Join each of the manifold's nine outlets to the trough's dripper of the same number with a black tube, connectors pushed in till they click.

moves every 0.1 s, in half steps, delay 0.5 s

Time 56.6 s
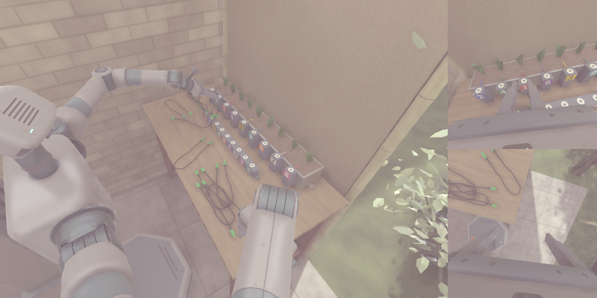C546 R517663300500600500559500419128e485591221 L485681520572560535543502410028e351640496

L485484495
L484486497
L484486497
L486488499
L486488497
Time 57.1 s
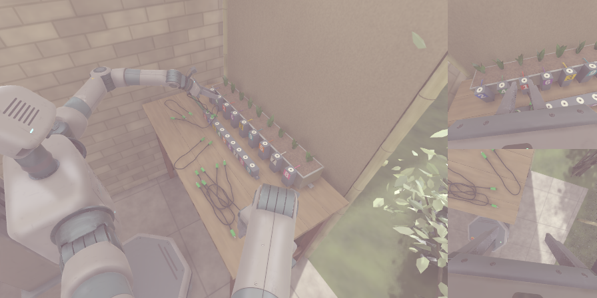C546 R517663300500600500559500419128e485591221 L483680520572560535542502409031e349640496

L486488497
L486490497
hold
hold
hold
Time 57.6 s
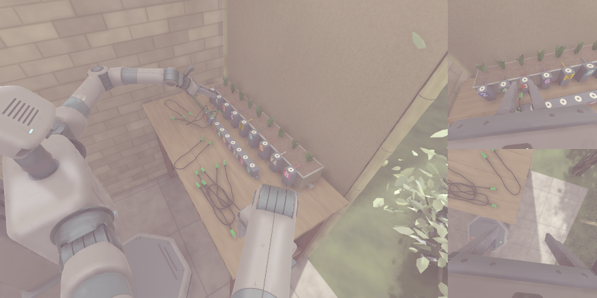C546 R517663300500600500559500419128e485590221 L481678520572560535543502410031e347639496

hold
hold
hold
hold
hold
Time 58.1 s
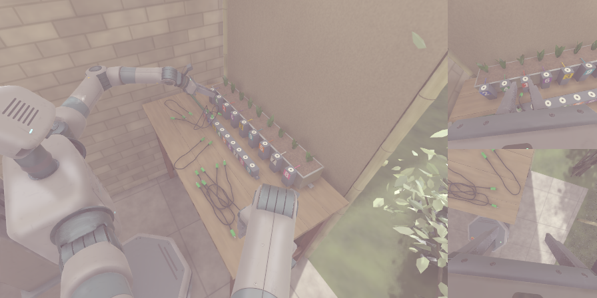C546 R517663300500600500559500419128e485590221 L479677519572560535543502410031e346639496

hold
hold
hold
L500494500494494499494
L499492504484488499500
